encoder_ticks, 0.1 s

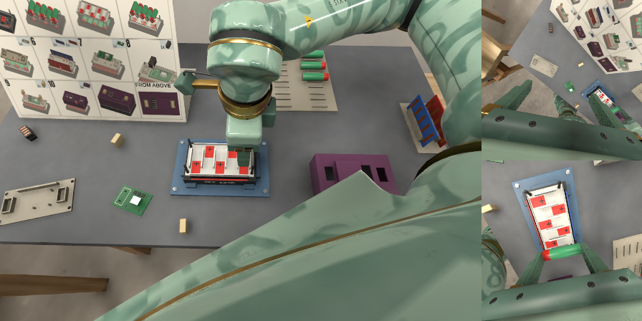R joints 86 42 -86 139 -141 119 -4, 319 -149 104, 7 -4 -100, 86 -50 8, 69. L joints 125 33 -97 86 157 -124 97, 492 175 318, 0 0 -100, 0 -100 0, 110. Torso joints 355. Base. Head -29 62. Camera 116 -30 472, 41 -23 -88, -48 -88 0
3031,2527,1075,3626,449,3407,1997,69,3469,2419,940,3027,3836,632,3157,110,355,0,0,2048,1721,2754

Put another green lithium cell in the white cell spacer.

2991,2523,1048,3621,403,3382,2007,62,3468,2420,941,3028,3834,633,3156,110,356,0,0,2048,1722,2754
